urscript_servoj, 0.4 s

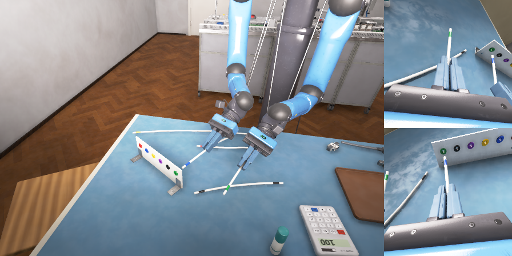R joints -37 17 84 -44 -55 -129, 643 48 813, 88 -6 -47, -6 -100 0, 6. L joints -3 1 104 0 -43 -158, 638 189 816, 89 -4 -46, 13 -94 33, 6. Torso joints 568. Camera 1132 404 1347, -60 -53 -60, -66 75 0
servoj([-0.6451, 0.2914, 1.4682, -0.7740, -0.9647, -2.2527]) # right
rq_move(238) # right
servoj([-0.0467, 0.0207, 1.8183, 0.0035, -0.7453, -2.7629]) # left
rq_move(239) # left
set_torso([0.568])

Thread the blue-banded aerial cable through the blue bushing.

servoj([-0.6617, 0.2705, 1.4987, -0.7827, -0.9844, -2.2452]) # right
rq_move(255) # right
rq_move(254) # left
